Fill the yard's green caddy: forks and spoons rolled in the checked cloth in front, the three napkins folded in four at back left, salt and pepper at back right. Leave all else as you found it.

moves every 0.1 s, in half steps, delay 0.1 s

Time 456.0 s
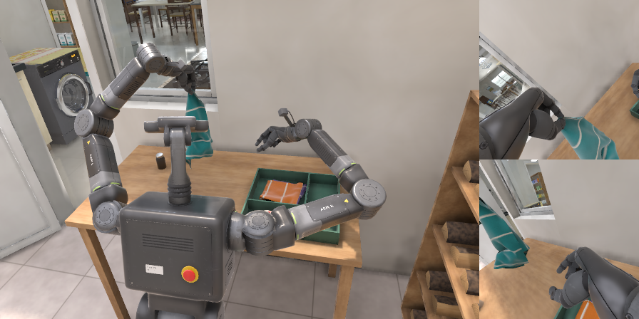C533 R508661527423563494492500600017t515524624i515570625m507543574r490540566l479539559e582661441 L450608544514596522448526419000t515458623i517447624m507455563r490457556l478458551e370619502

R478510502500500504500 L496496500500526500500
R474510504500502504500 L496494502500528500500
R472510504500502504500 L496494502500530498500
R472510506500500504500 L498494502500532500500
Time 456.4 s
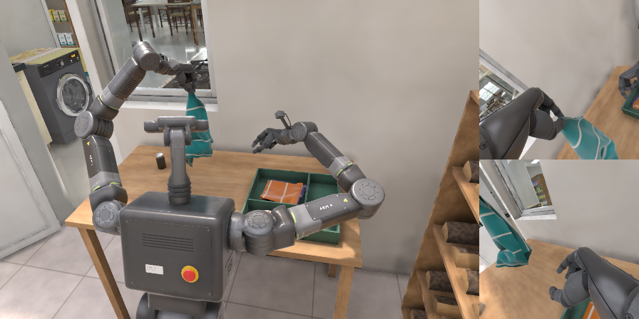C533 R505663528421561494492500600017t515524624i515570625m507543574r490540566l479539559e582661442 L450607544517596520436526428000t515458623i517447624m507455563r490457556l478458551e369620503

R472512504498500504500 L496494502500532500500
R472512504501500506500 L498494500500534500500
R470512505501502506500 L498494500500534498500
R470514507501502506500 L498494502500534500500
